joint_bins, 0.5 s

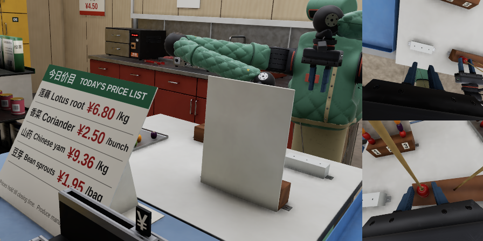R joints 102 51 -109 133 42 -78 -84, 702 -179 105, 71 -6 -70, -8 -100 0, 45. L joints 107 33 -90 102 -74 96 -121, 744 58 290, 0 0 -100, -16 -99 0, 28. Torso joints 610. Base. Camera 1923 207 476, -84 -46 -28, -49 87 5

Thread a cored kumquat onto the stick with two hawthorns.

135 145 126 149 129 122 128 104 128 128 128 128 128 128 128 64 130 128 128 128
